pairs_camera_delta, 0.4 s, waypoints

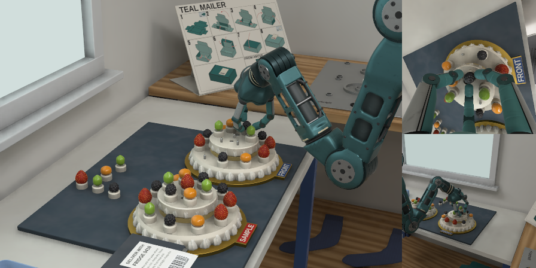R 116 -28 1489, -12 73 67, 30 67 -68, 27, tips 0 -22 152, 19 11 152, -19 11 152. Base. Camera 684, 1 -92 -40

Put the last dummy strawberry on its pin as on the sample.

position x=-24 y=-26 z=-21 rotation rx=+0.1 ry=-2.8 rz=-1.1 grip=+2 thumb thumb_x=+0 thumb_y=-1 thumb_z=+0 index index_x=+1 index_y=+0 index_z=+0 middle middle_x=+0 middle_y=+0 middle_z=+0 | base forward=+0 left=+0 turn_left=+0.0
